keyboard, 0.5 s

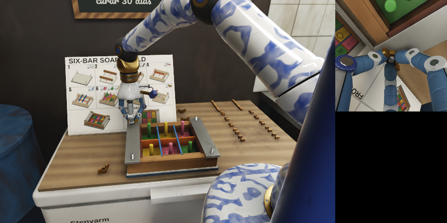R -125 395 698, 0 100 0, -82 0 -57, 10, tips 0 -13 146, 11 8 145, -10 5 144. Base. Camera 1336, 0 46 89, 100 -1 0

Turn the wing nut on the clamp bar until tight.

> d1 e60 x10 thumb 0 -6 3 index 8 4 5 middle -8 5 5
